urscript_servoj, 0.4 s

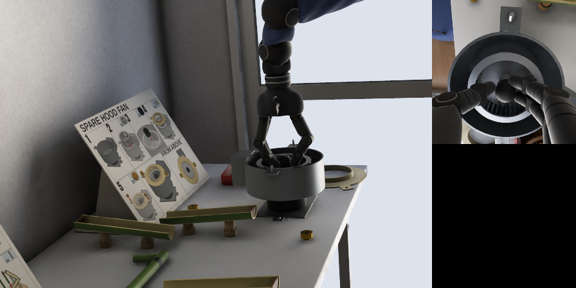R joints 123 42 -121 110 -76 20 144, 724 -274 924, -1 0 -100, 99 17 -1, 26, tips 0 -26 176, 15 17 177, -15 28 178. Torso joints 540. Base. Camera 38 1237 1412, 48 -84 -26, -87 -48 -9
servoj([2.1540, 0.7407, -2.1098, 1.9181, -1.3210, 0.3557, 2.5080])
rq_move(212)
set_thumb([0.000, -0.026, 0.176])
set_index([0.015, 0.017, 0.177])
set_middle([-0.015, 0.028, 0.178])
set_torso([0.540])
set_base([0.000, 0.000, 0.0000])

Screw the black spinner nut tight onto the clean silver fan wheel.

servoj([2.3171, 0.7514, -2.1698, 2.0232, -1.2865, 0.2642, 2.3746])
rq_move(137)
set_thumb([0.000, -0.051, 0.177])
set_index([0.015, 0.049, 0.178])
set_middle([-0.015, 0.050, 0.178])
set_base([0.000, 0.000, -0.0013])
